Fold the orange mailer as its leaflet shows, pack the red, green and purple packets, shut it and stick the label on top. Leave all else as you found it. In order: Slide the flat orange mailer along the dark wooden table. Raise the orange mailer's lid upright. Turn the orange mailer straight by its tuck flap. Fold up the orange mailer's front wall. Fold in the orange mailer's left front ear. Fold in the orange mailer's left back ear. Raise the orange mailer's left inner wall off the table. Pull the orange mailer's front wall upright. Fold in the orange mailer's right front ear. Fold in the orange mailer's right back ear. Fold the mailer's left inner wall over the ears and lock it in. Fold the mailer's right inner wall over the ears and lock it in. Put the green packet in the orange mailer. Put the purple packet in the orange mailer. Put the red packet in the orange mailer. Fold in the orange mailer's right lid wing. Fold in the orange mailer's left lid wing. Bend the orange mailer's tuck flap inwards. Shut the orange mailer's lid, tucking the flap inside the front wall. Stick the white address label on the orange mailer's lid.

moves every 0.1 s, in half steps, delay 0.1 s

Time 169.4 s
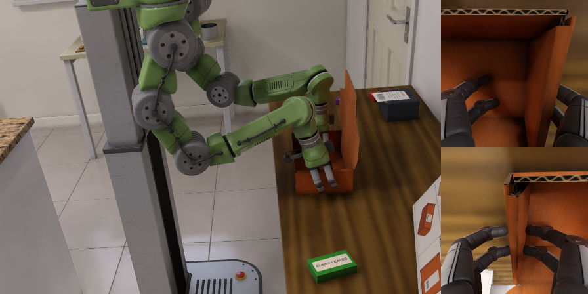C529 R555707545531595497508500600023t518485631i518524630m482521630r482488631e462662532 L558711599500600497509503600070t519539639i518452643m482469631r482539639e485658624

Rt500503500m500500501r500505500
Rr500500499
Rt500503500m500500499r500499499
hold
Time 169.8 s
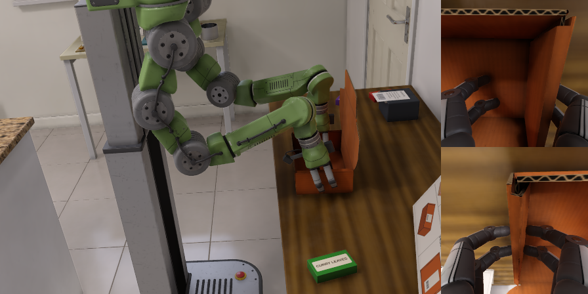C529 R555707545531595497508500600020t518488631i518524630m482521631r482490631e462662532 L558711599500600497509503600070t519539639i518452643m482469631r482539639e485658624

Rt500502500
R501506498t500502500
R501508498t500502500
R501512498t500502500
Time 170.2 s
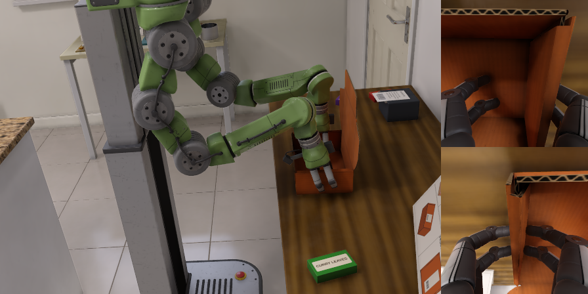C529 R555707545531595497508500600018t518491631i518524630m482521630r482489630e462662532 L558711599500600497509503600070t519539639i518452643m482469631r482539639e485658624

R501514498t500504496i500488495m500488495r500511494
Rt500511490i500476487m500477487r500522485
R503506499t500516486i500470481m500471480r500527477
Rt500514490i500479488m500477484r500524481
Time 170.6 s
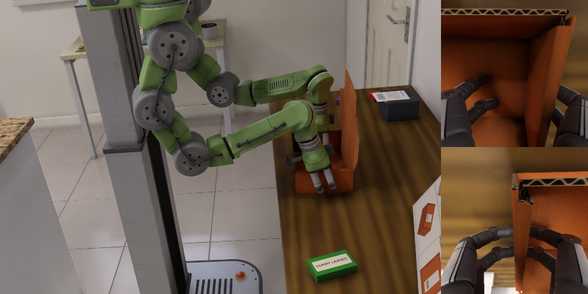C529 R555709545531595497508500600005t518494627i518515627m482515628r482494628e462662531 L558711599500600497509503600070t519539639i518453643m482469631r482539639e485658624

hold
Rt500510493i500484491m500481489r500519486
Rt500503498i500494498m500493497r500507496
Rt500499500i500500499m500500499r500500499
Rt500498500i500501500m500501500r500499500
Rt500497500i500502500m500502500r500498500
Rt500497500i500502500m500502500r500498500
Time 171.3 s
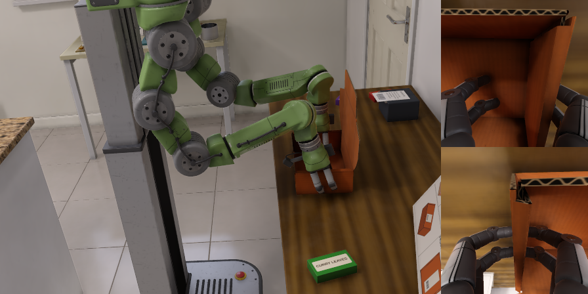C529 R555709545531595497508500600009t518492628i518517627m482516628r482492628e462662531 L558711599500600497509503600070t519539639i518453643m482469631r482539639e485658624

Rt500497500i500503500m500503500r500498500
Rr500498500
hold
hold
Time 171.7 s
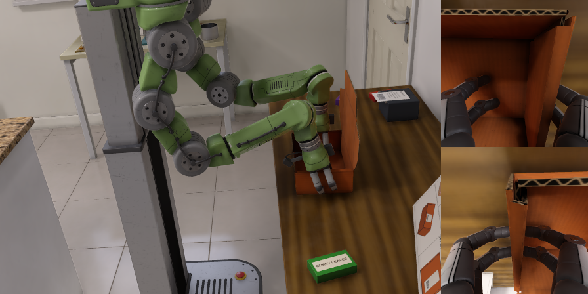C529 R555709545531595497508500600015t518489628i518520627m482519628r482490628e462662531 L558711599500600497509503600070t519539639i518453643m482469631r482539639e485658624

hold
R501500498499500497500i500500499
R501498498498500492500
R500492500498498480500t500501500
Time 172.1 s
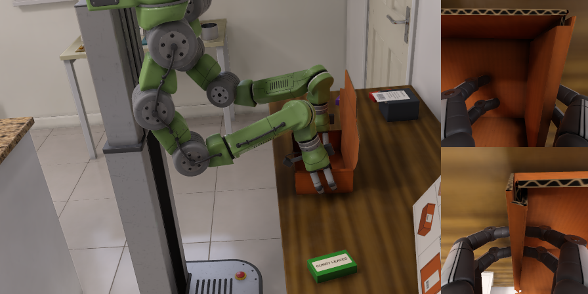C529 R555709545533594497508501600016t518489628i518521627m482519628r482489628e460662531 L558711599500600497509503600070t519539639i518453643m482469631r482539639e485658624

R500484500495496469500
R497476501496496465500i500498500
R499470502495496462500i500497500m500498500
R499472502492494463500i500497499m500497500r500501500
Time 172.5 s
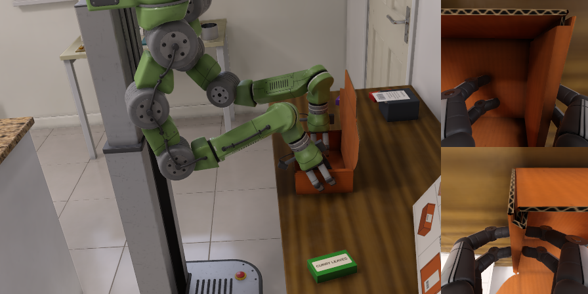C529 R555704545554584495506502600016t518490628i518521628m482519628r482489628e448663528 L558711599500600497509503600070t519539639i518453643m482469631r482539639e485658624

R499474502490492463500m500496499r500501499
R498474503490490463500r500502499
R498476503490490466500i500497498r500503498
R499486502494494480500t500500499i500497499m500499500
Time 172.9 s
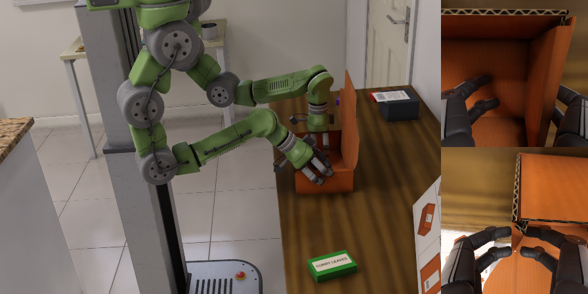C529 R555698546574567494501508600015t518489628i518520627m482516628r482489628e438661522 L558711599500600497509503600070t519539639i518453643m482469631r482539639e485658624

Ri500497499r500501499
hold
R503502499500500500500i500497499r500499500
hold
Rt500498502i500503503m500500503r500499503
Ri500504504m500498503r500501504
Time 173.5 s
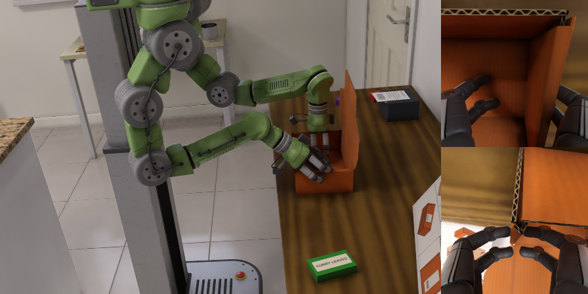C529 R555697546576565494500509600015t518488628i518519627m482515628r482490627e436661521 L558711599500600497509503600070t519539639i518453643m482469631r482539639e485658624

R503504499t500498502
Rm500496501r500504501
Rm500495500r500505500
Rm500495500r500505499
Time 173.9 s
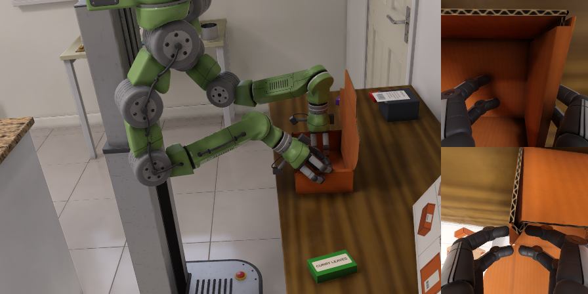C529 R555697546576565494500509600022t518486630i518524631m482513631r482492631e436661521 L558711599500600497509503600070t519539639i518453643m482469631r482539639e485658624

Rm500495500
R501502498m500495500
Ri500499499m500499499
Rt500503498i500494497m500495496r500506496
